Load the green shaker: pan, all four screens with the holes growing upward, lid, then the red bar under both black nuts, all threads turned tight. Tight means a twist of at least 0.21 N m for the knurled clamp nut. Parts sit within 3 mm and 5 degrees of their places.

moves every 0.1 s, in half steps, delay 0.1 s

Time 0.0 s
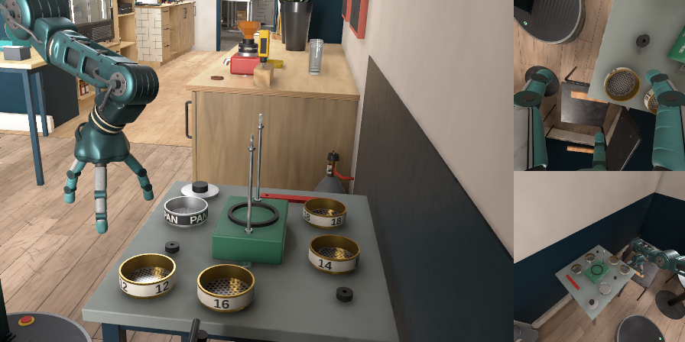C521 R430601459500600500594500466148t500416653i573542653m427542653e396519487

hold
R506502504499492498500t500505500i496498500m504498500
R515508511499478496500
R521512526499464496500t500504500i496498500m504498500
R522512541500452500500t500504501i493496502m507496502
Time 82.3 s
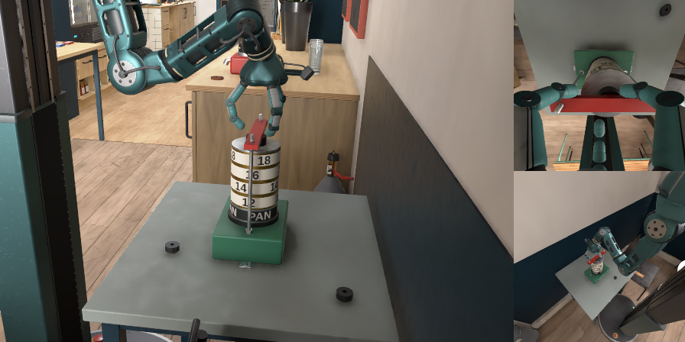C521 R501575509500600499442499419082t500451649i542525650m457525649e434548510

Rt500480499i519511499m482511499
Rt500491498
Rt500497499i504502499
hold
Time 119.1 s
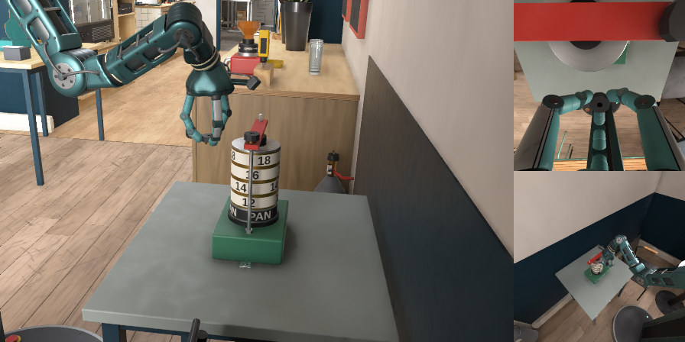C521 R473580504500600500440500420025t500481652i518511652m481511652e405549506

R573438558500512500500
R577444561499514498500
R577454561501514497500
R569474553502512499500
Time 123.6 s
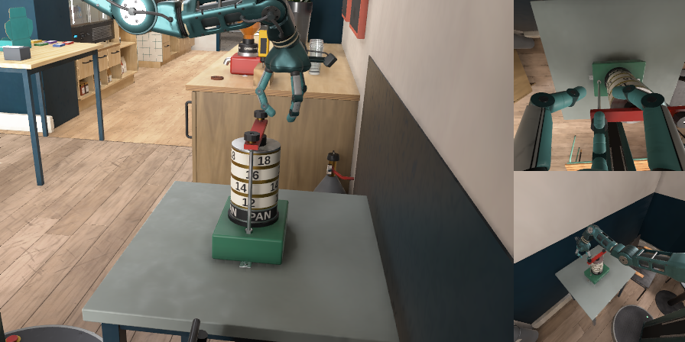C521 R513570520500600500438500422044t500468652i527516652m476514650e436519512

R452506531m494503503
R472500551m499501501
R499502554m501500500
R525502544
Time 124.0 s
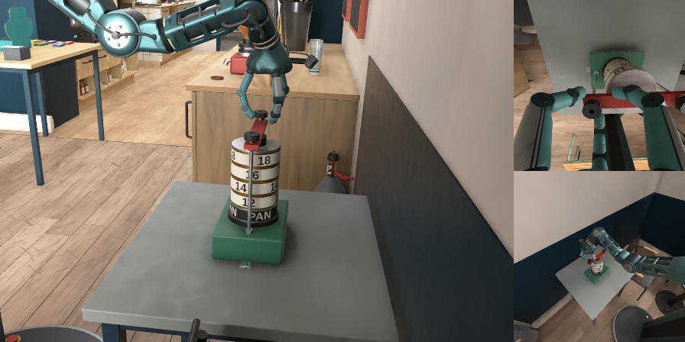C521 R503571522500600500438500421049t500468652i527516652m470517653e429530514

R544500520
R550498496
R541498474
R530500454m504498499
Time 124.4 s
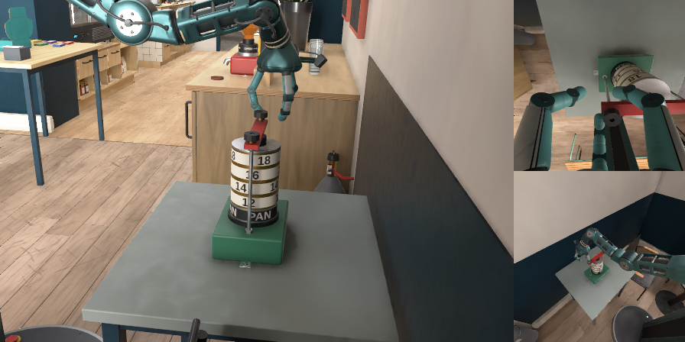C521 R509571529499600500438499421049t500468652i527516652m469518653e435522517

R501502442m505497499
R471504440
R450506464
R443506496m494504503
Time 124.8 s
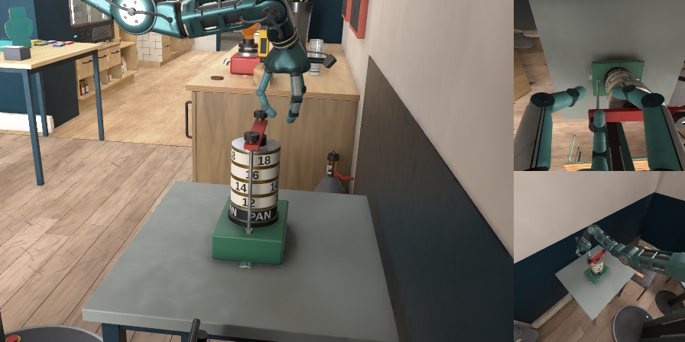C521 R513571521500600500438500422043t500468652i527516652m478513650e436520512

R454504530m494504502
R474502549
R499502554m496502501
R524502546
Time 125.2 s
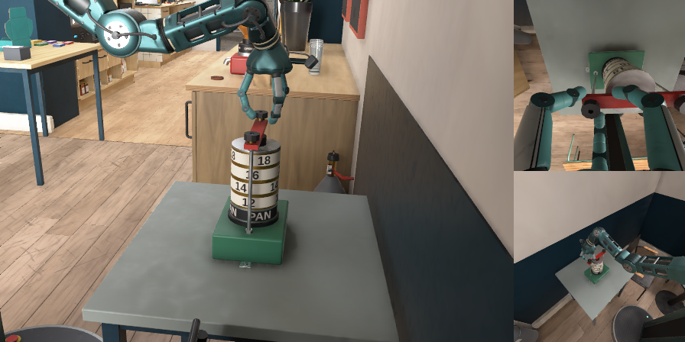C521 R503571522500600500438500421047t500468652i527516652m472516653e429530514

R543500524
R551500500m502499499
R543500473
R529498453m504498499
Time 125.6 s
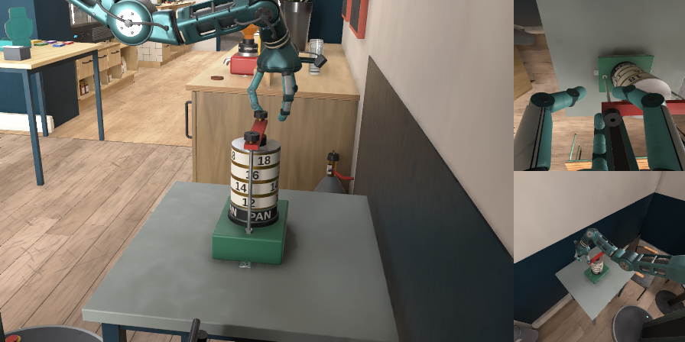C521 R509572529499600500438499421049t500468652i527516652m470518653e435522517

R499498441
R471502440
R450506465
R444506498m494503502
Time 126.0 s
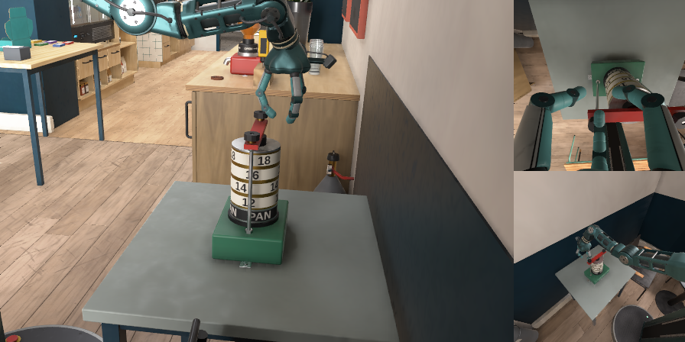C521 R513571520500600500438500422042t500468652i527516652m478513651e436520512

R454504530m495503502
R474502549
R499502554m496502501
R524502546500500500500
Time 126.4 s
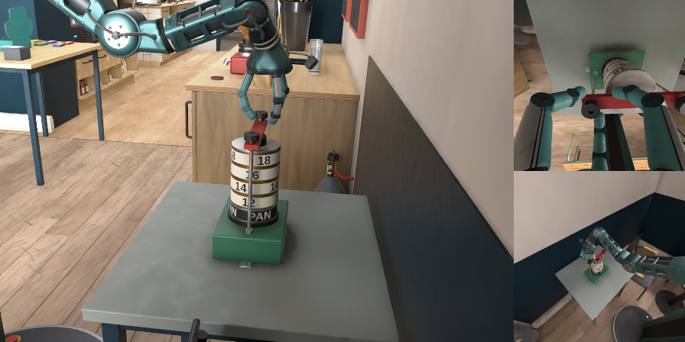C521 R504571520500600500438500421047t500468652i527516652m473516653e429530514

R543500524
R551500500m502499499
R543500473
R529498453m505497499
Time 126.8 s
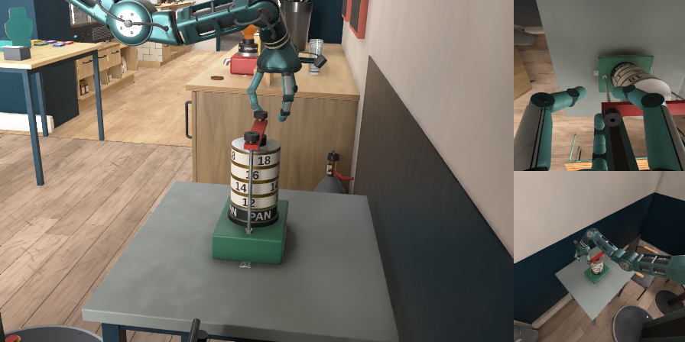C521 R511572529499600500438499421050t500468652i527516652m468518653e435522517

R499500442m505497499
R471502440m502499500
R450506465m498501501
R445506495m494503502
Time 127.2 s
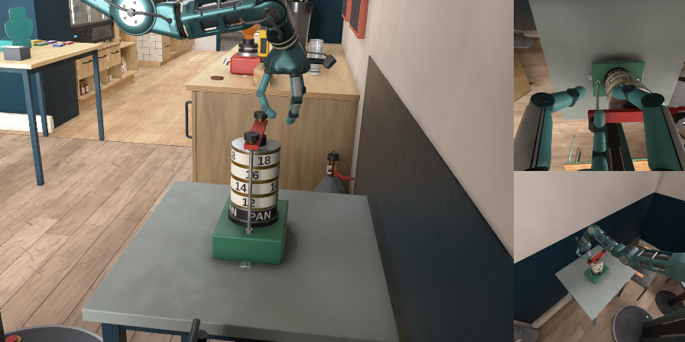C521 R513571521500600500438500422043t500468652i527516652m478513651e436520512

R454504530m494503502
R472502549m495503501
R500502556m495503501
R524502546
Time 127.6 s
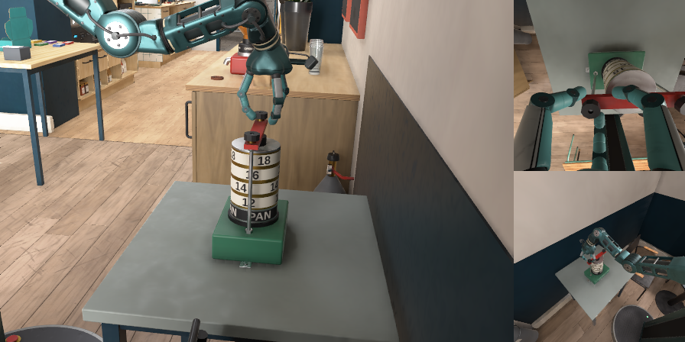C521 R503572522500600500438500421048t500468652i527516652m472516653e429530514

R543500524
R551500500m502499500
R543498473
R527498453m504498499
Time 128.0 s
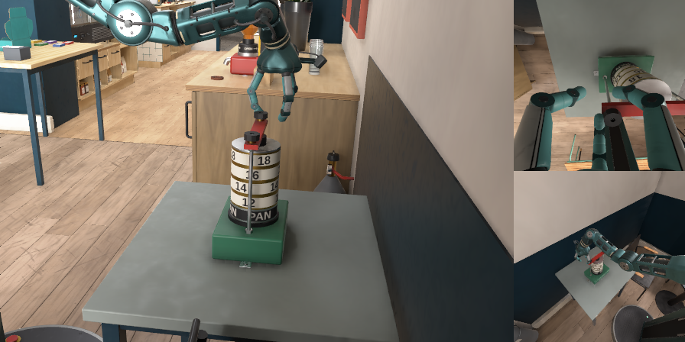C521 R511572529499600500438499421050t500468652i527516652m469518653e435522517

R499500441m504497499
R472504442
R451508467
R444506498m494503502
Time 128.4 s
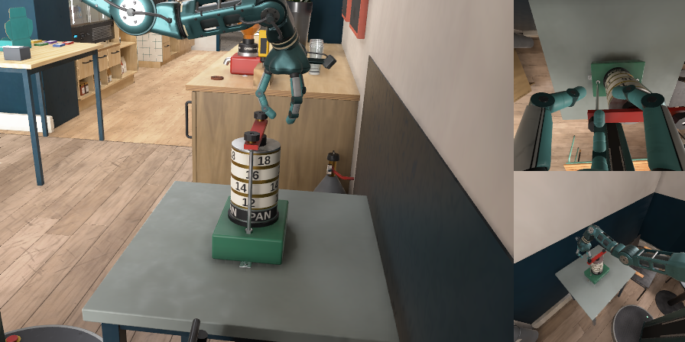C521 R513571520500600500438500422042t500468652i527516652m478513651e436520512

R453504529m494504502
R470502546m494503501
R485502538m494503501
R496502519
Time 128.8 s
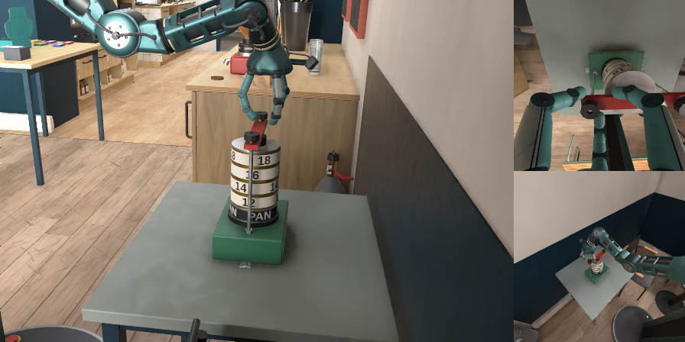C521 R503572522500600500438500421048t500468652i527516652m472516653e429530514

Rm501500500
Rm502499500
hold
Rm502499500
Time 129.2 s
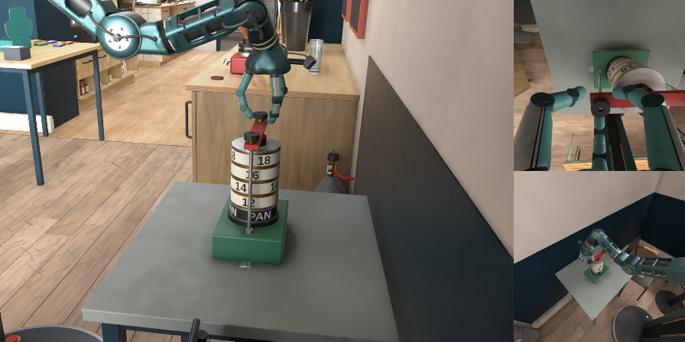C521 R503572524500600500438500421048t500468652i527516652m471517653e428531515

R498498501
hold
hold
hold
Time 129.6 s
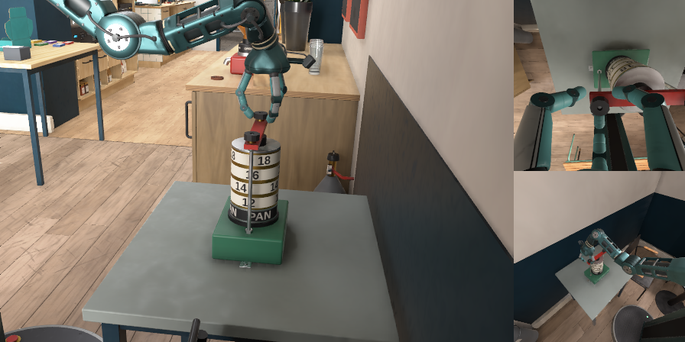C521 R503572524500600500438500421047t500468652i527516652m472516653e428531515

R513500517
R527500531
R543498524
R553500503m503498499
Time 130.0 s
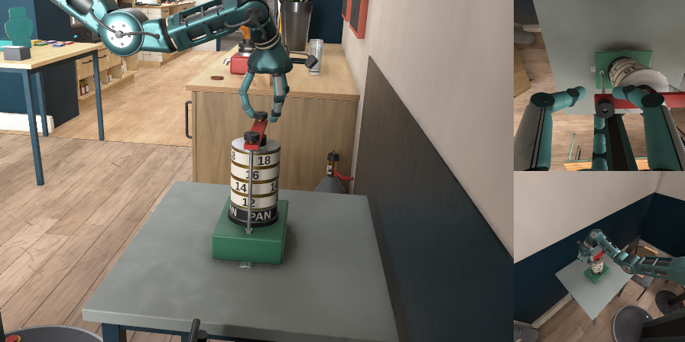C521 R505572527499600500438500421049t500468652i527516652m470517653e430528516

R546500476m504498498
R531500452m506497498
R501500442
R470502443m501499500
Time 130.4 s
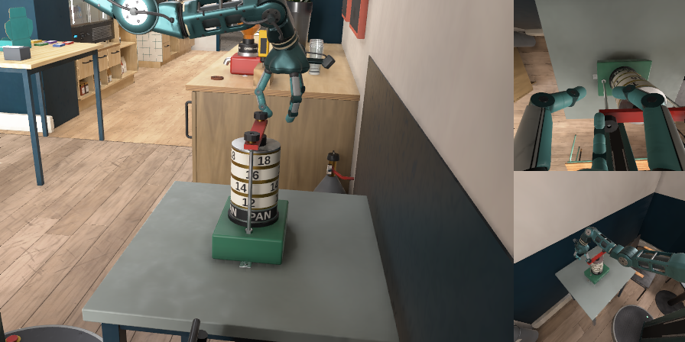C521 R514571525500600500438500421046t500468652i527516652m474515652e438517515

R450506470
R444506500m495503502
R456502530m495503502
R471502547
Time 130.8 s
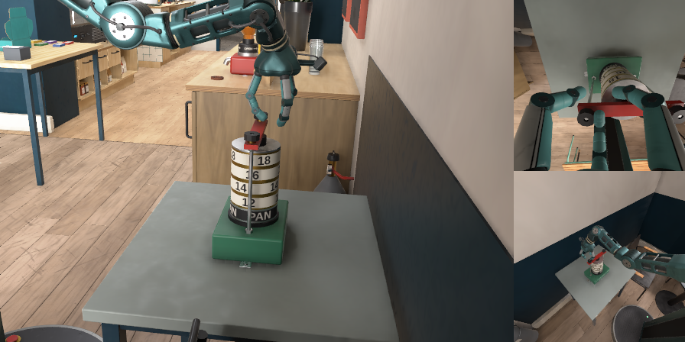C521 R508572518500600500438500421043t500468652i527516652m478513651e431527512

R497502555m494503502
R523502549
R545502528
R552500502
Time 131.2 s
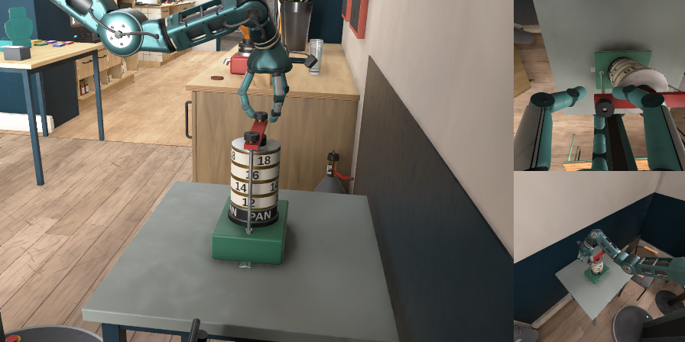C521 R504572526500600500439500421048t500468652i527516652m470517653e430529516

R543500473m502499499
R527498453
R500500438m505497499
R470500439
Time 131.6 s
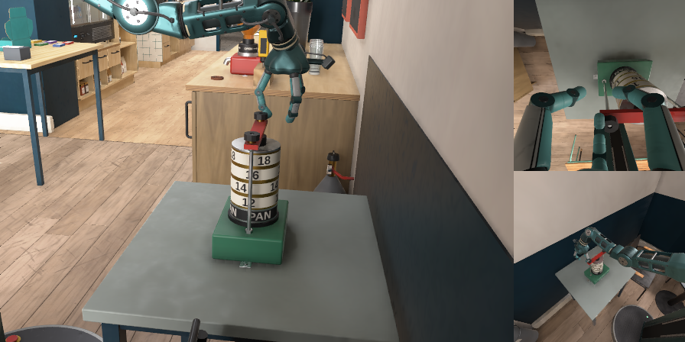C521 R514572527499600500438500421049t500468652i527516652m470517653e437517515

R449506466
R444506498m495503502
R456502530m496502501
R474500549m496502501
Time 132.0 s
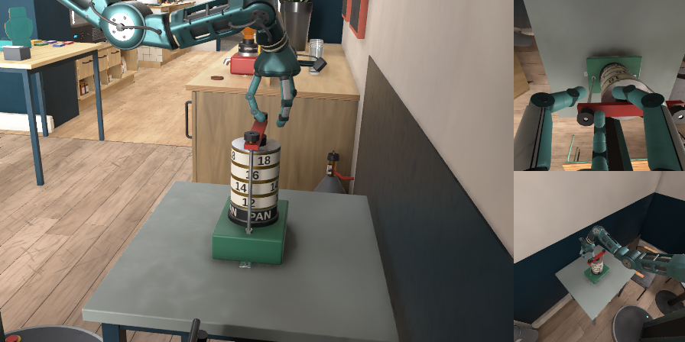C521 R508572517500600500438500421044t500468652i527516652m476514652e431527512

R500500551
R523502545
R543502524
R552500502
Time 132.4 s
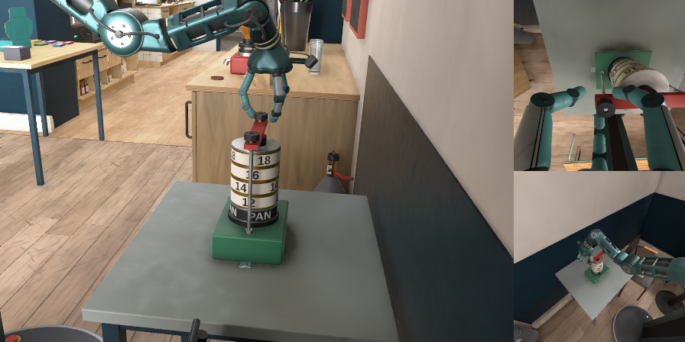C521 R504572526500600500438500421048t500468652i527516652m470517653e430529516

R546498476m502499499
R531498452
R501500440m505497498
R469502437m504498499
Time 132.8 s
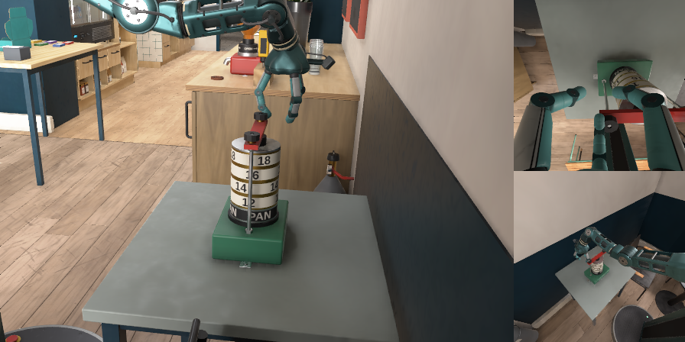C521 R514572527499600500438500421050t500468652i527516652m469518653e438517515

R447506462
R442506494m496503502
R454502530m496502502
R472500551
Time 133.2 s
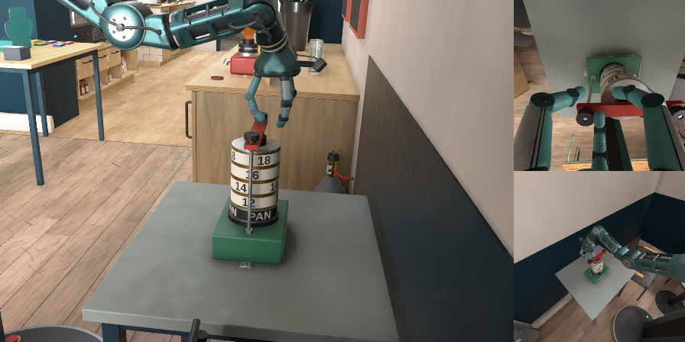C521 R506572517500600500438500421045t500468652i527516652m475514651e431527511

R499500554
R520502546
R512500525
R489500504500496500500
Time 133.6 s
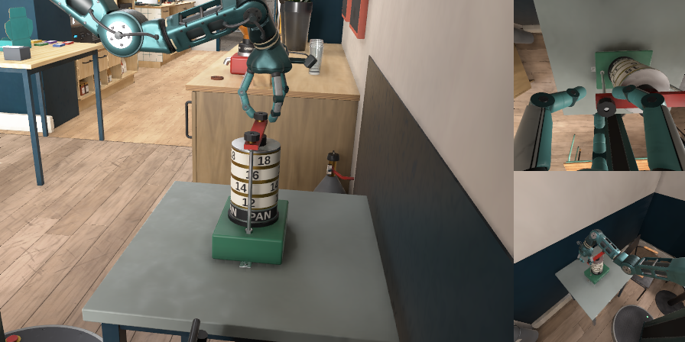C521 R505572528500600500438500421047t500468652i527516652m472516653e430529516

R472500483502470499500
R472498470502442499500
R483498477500428500500
R496500491500426500500
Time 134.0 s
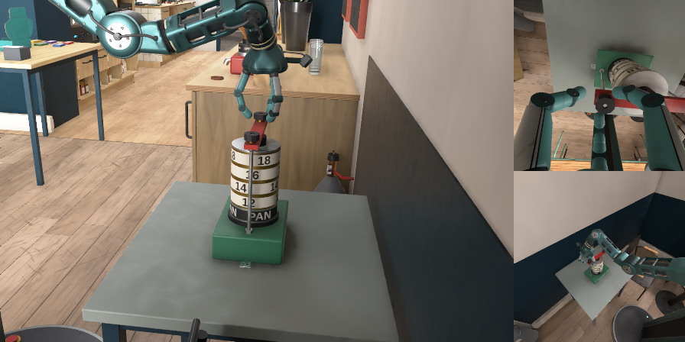C521 R501572526500600500456500410047t500468652i527516652m472516653e429530514

R504500499501426502500
R502500499501426502500
R500498500500428500500
R500498500500432500500
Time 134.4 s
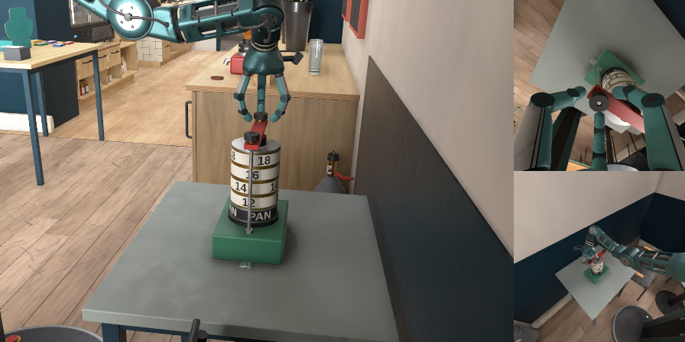C521 R501572524500600500502500400047t500468652i527516652m472516653e436519512

R498498501500456500500
R498500501500482500500
R498504501
hold
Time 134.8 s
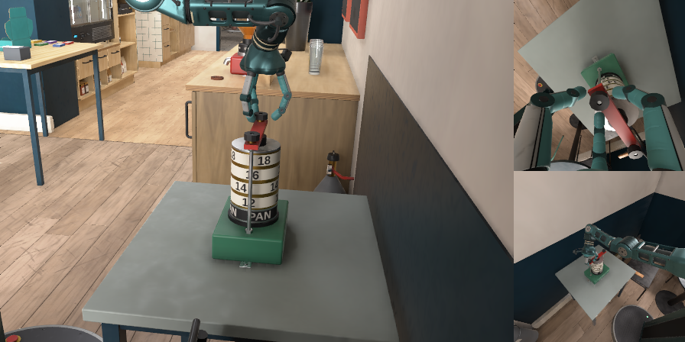C521 R500572524500600500541500409047t500468652i527516652m472516653e442507513

hold
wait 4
Rt500504500i496498500m505497499
hold
Rt500504500i496498500m505497500
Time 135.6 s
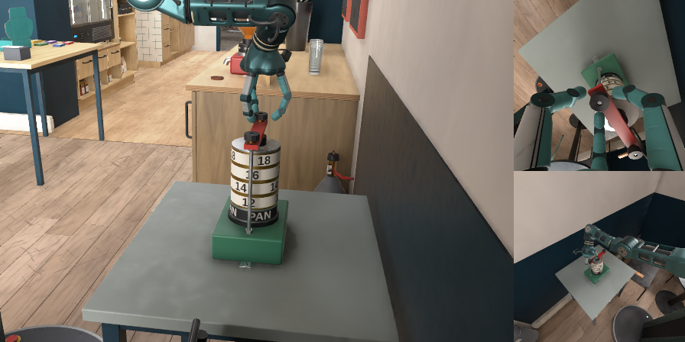C521 R500572524500600500540500409047t500468652i527516652m472516653e442507513

Rt500504500i496498500m504498500
Rt500504500i496498500m504498500
Rt500504500i496498500m504497500
Rt500504500i496498500m504498500
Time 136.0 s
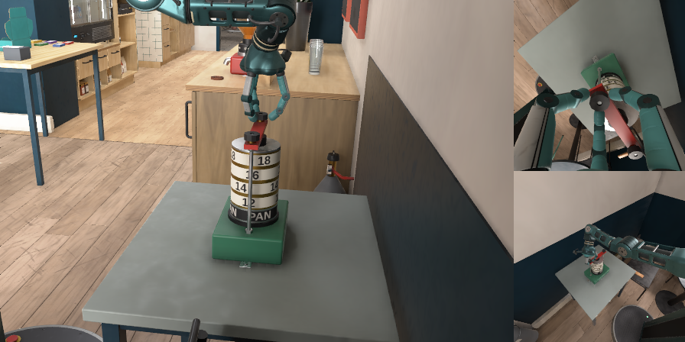C521 R500572524500600500540500409033t500475652i522512652m479512652e442507513

Rt500504500i496498500m504498500
Rt500499500i499500500m501499500
Rt500507497i489494495m511494495
Rt500516492i479488487m521488487
Rt500523488i471483480m529483480
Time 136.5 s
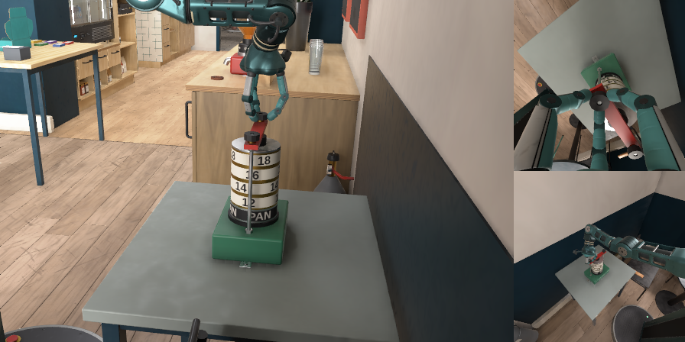C521 R500572524500600500540500409026t500478652i518511652m482510653e442507513

R503500501500512500500
R502498499500538500500i473484482
R500498500500558500500t500520490
R500498500499568498500
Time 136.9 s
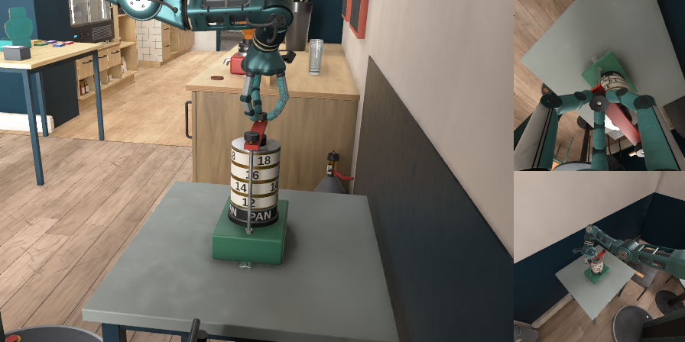C521 R501572524500600500524500403024t500480651i517510651m482510652e440511513

R500498500500570500500
R500498500500572500500
R500498500500572500500
R498498501499572498500
